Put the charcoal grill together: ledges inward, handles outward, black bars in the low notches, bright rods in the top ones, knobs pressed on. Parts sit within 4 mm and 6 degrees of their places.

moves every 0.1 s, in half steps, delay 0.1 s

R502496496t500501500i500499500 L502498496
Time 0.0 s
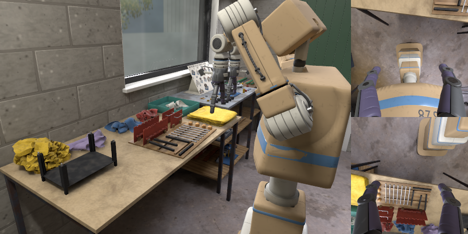C520 R575585580500600500458500409126t500426646i500574647e630506581 L543575493500600500542500591126t500575646i500426647e544497434

Rt500512500i500488500 L494498484
R500494497 L484498466
Rt500510499i500490499 L468498441
Rt500507499i500490499 L454498418
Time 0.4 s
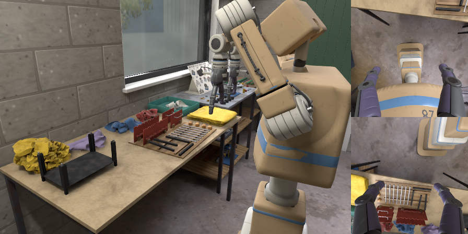C520 R575585580500600500458500409107t500438646i500561647e629505581 L540575488500600500542500591126t500575646i500426647e540496429

Rt500506500i500489500 L447498403
Rt500506500i500488500 L446498399
Rt500506500i500488500 L446498399
Rt500507500i500488500 L444496400
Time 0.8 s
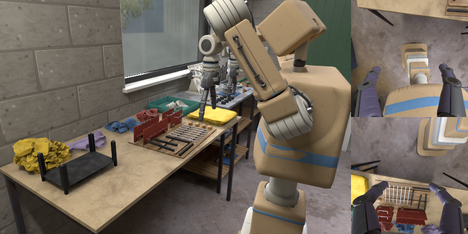C520 R575585579500600500458500409085t500446646i500548647e630505581 L528575468500600501542499591126t500575646i500426647e532495410

Rt500508500i500488500 L444498400
Rt500508500i500488500 L444498400
Rt500508500i500488500 L445498397e501506421
Rt500508500i500488500 L445498397e505508425
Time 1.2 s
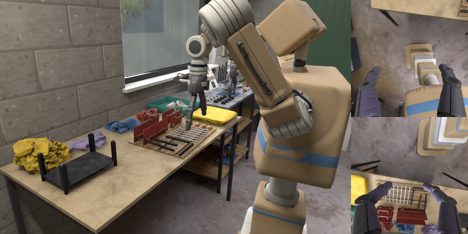C520 R575585580500600500458500409061t500456646i500534647e630506581 L517575447500600500542499591126t500575646i500426647e529497392

Rt500509500i500488500 L444498400e506510432
Rt500512500i500488500 L444498400e506512440
Rt500512500i500488500 L444496400
Rt500512500i500495500 L444496403
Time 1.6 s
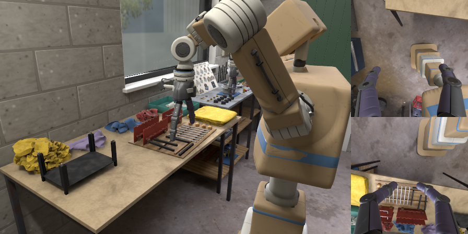C520 R575585579500600500458500409034t500469646i500519647e630506581 L505575427501600501542499591126t500575646i500426647e531500377

Rt500512500i500495500 L452498415
Rt500512500 L462498433
Rt500504499i500490497 L478496458
Rt500516493i500472487
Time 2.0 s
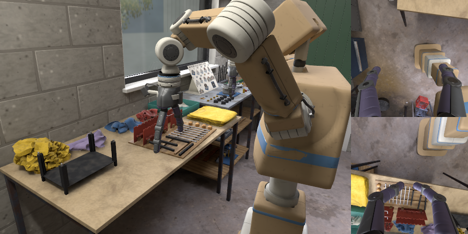C520 R575585579500600500458500409014t500482646i500514646e630506581 L497575413501600501542499591126t500575646i500426647e532502370

Rt500506498i500491497
Rt500515495i500485492
Rt500497503i500513505
Ri500513505 L502498499
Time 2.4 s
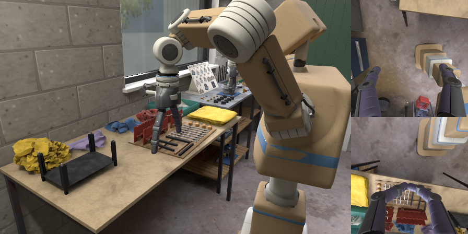C520 R575585579500600500458500409000t500490644i500503642e630505581 L497575413500600500542500591126t500575646i500426647e532502371

R503496497
R505496496 L503496497
hold
R504496499
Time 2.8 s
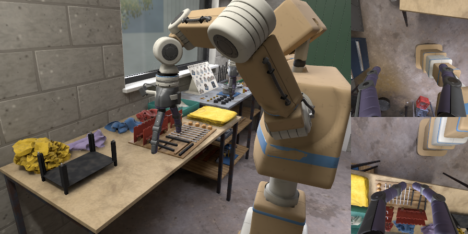C520 R575585579500600500458500409012t500485646i500514647e630505581 L497575413500600500542500591126t500575646i500426647e532502371

hold
hold
R502498499
B504500503
B510499508
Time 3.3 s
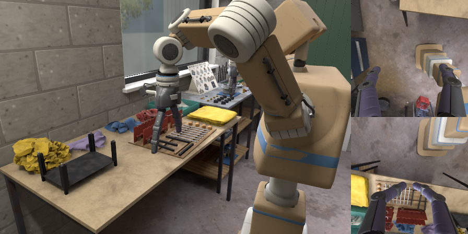C520 R575585579500600500458500409012t500485646i500514647e629505582 L497575413500600500542500591126t500575646i500426647e532502371

B517498514
B523497520
B529497525
B535497529
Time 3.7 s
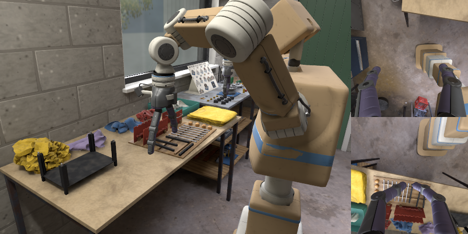C520 R563585582500600500462500407012t500485646i500514647e615505587 L492575412500600500537500593126t500575646i500426647e529502372

B539497533
B543497536
B545496538
B548496540
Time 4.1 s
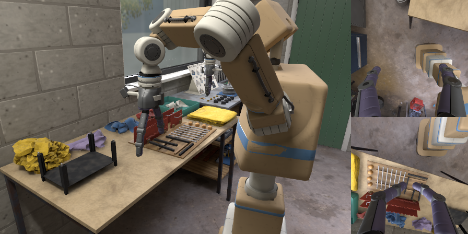C520 R537585585500600500472500404012t500485646i500514647e587505595 L483575409500600500528500596126t500575646i500426647e523502372

B548496540
B548496540
B546496539
B544497537
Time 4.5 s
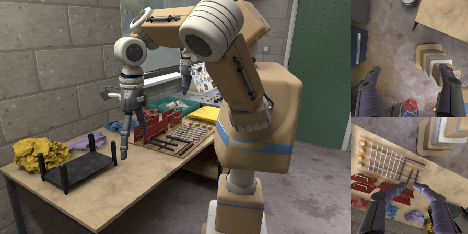C520 R506585585500600500483500401012t500485646i500514647e554505602 L472575404500600500517500599126t500575646i500426647e517502372

B541497534
B536497531
B531497526
B525498521
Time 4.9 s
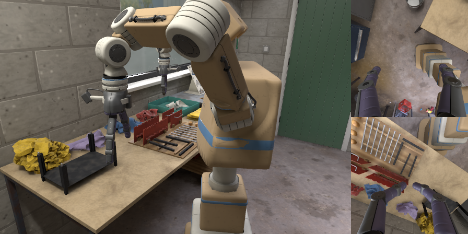C520 R480585583500600500492500400012t500485646i500514647e529505604 L464575399500600500507500600126t500575646i500426647e512502372

B518498515
B511499510
B505499504
hold
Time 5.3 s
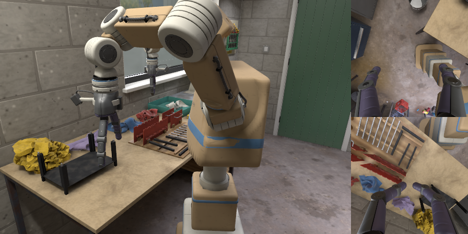C520 R470585581500600500496500400012t500485646i500514647e520505604 L461574397500600500503500600126t500575646i500426647e510502371

hold
L500498500
hold
hold
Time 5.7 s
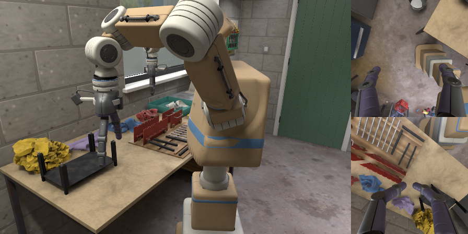C520 R470585581500600500496500400012t500485646i500514647e519505604 L461574397500600500504500600126t500575646i500426647e510502372

hold
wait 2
R503498503
R501496510499502503500
R500492521499504504500
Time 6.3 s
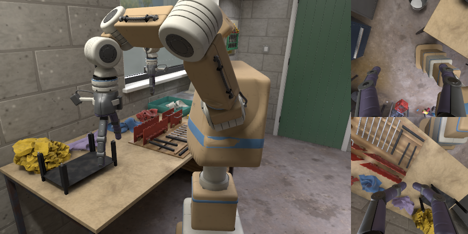C520 R470585581500600500496500400012t500485646i500514647e520506605 L461574397500600500504500600126t500575646i500426647e510502372

R502490533498506507500e522502510
R506488544496508508500e532504515
R509488554495508510500e538508519
R510490564495510510500e543514524
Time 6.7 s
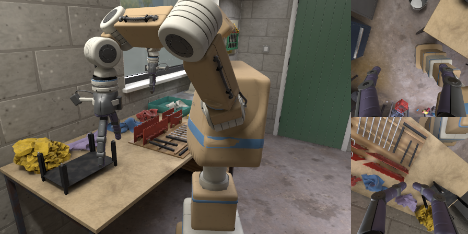C520 R470583589495600497491497400012t500485646i500514647e527507608 L461574397500600500504500600126t500575646i500426647e510502372

R514494569494510513500e548522527
R517500574492510513500e554530531
R523508572490510514500e554536531
R527518573487508512500e553546534
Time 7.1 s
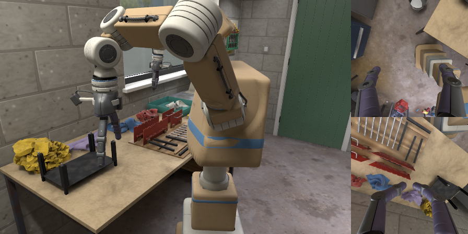C520 R472583603486599492485489402012t500485646i500514647e538513615 L461574397500600500504500600126t500575646i500426647e510502372

R529532564487504512500e548554533
R526544557485502511500
R524558543485498511500
R518568530484492509500e520578529
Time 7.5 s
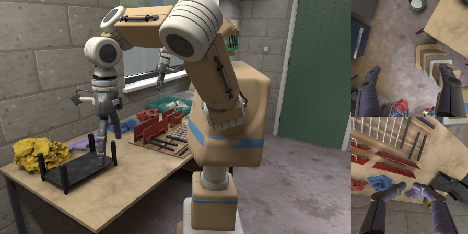C520 R477590616477595481484477404012t500485646i500514647e548527622 L461574397500600500504500600126t500575646i500426647e509502372

R511578513484486509500e507584527
R501582497485480507500e495584525
R494582481487474506500e479578519
R486580469490468507500e462578514
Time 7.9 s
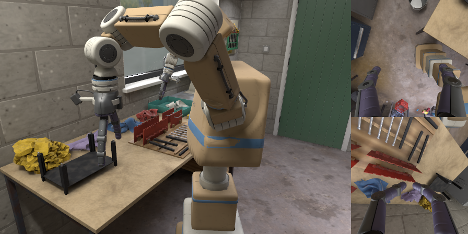C520 R478607618474590466497464407012t500485646i500514647e547544627 L461574397500600500504500600126t500575646i500426647e509502372

R477572461494464506500e451566511
R470564457498458507500e438554503
R470556457504456505500e434542498
R469544462508454506500e429532495
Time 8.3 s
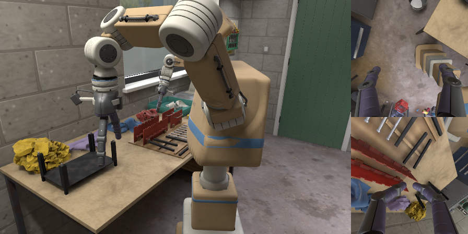C520 R472622610481588456525461411012t500485646i500514647e536555628 L461574397500600500504500600126t500575646i500426647e510502372

R468530472513452506500e428518491
R467518483519454507500e429492487 Le501502502
R470506497523456505500e435476487
R471496509525458505500e438468484
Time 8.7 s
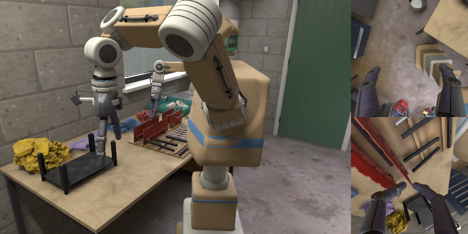C520 R465629606491591460554471421012t500485646i500514647e522555625 L461574397500600500504500600126t500575646i500426647e510502372

R475488521527460504500e444466482
R477480528528464504500e454460481
R480472536528468502500e458458480
R486468540528474502500e466458479
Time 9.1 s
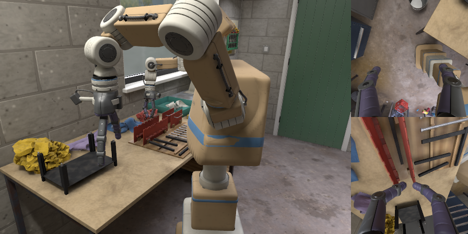C520 R460627611498597476575486436012t500485646i500514647e512548622 L461575397500600500504500600126t500575646i500426647e510502372

R488464542525478500500e473460481
R491464538523482501500e480462483
R492466534521486500500
R496470528516490499500
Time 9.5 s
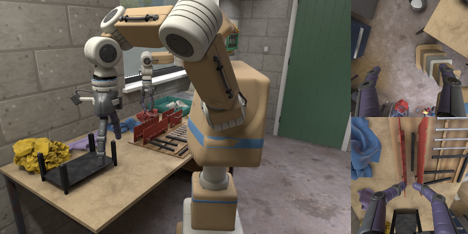C520 R457620620500600492584496447012t500485646i500514647e509540619 L461574397500600500504500600126t500575646i500426647e510502372

R500478521513494500500
R500484513
R501492504504498501500
hold
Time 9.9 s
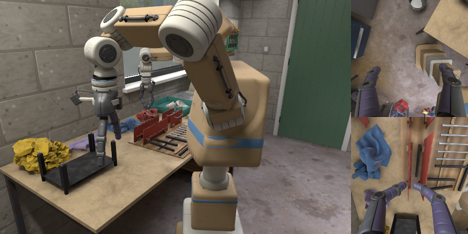C520 R456616625500600500586500450012t500485646i500514647e508538618 L461574397500600500504500600126t500575646i500426647e510502372

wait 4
R503496497
hold
hold
R503514497
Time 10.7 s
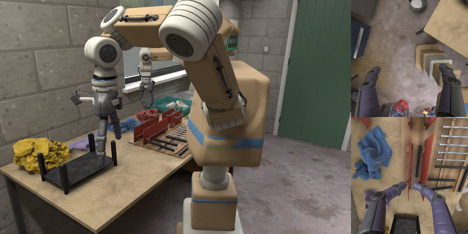C520 R456616625500600500587500450012t500485646i500514647e508538618 L461574397500600500504500600126t500575646i500426647e510502372

R503534497
R502556499498500501500
R502568499
R502564499500500500500e487524498
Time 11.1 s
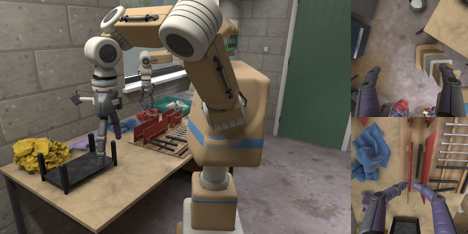C520 R456625625500600500587500450012t500485646i500514647e507543619 L461574397500600500504500600126t500575646i500426647e510502372

R503550497e489518497
R503526497e493510498
R503508497e495504497
hold
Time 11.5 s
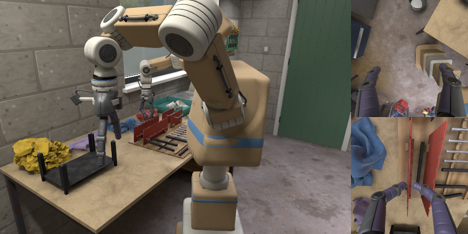C520 R457635624501600500587499450012t500485646i500514647e506545618 L461574397500600500504500600126t500575646i500426647e510502372

R501496497
R502494499
R506484506
R509476516
